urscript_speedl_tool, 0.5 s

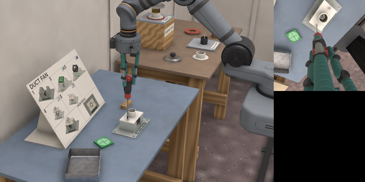R -25 726 1520, 0 100 0, 55 0 84, 31. Base. Camera 1792, 1 45 89, 100 -2 0

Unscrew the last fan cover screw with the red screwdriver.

speedl(in_tool([0.008, -0.001, -0.001, 0.00, 0.00, 2.17]), a=5)
rq_move(255)
set_base([0.000, 0.000, 0.000])
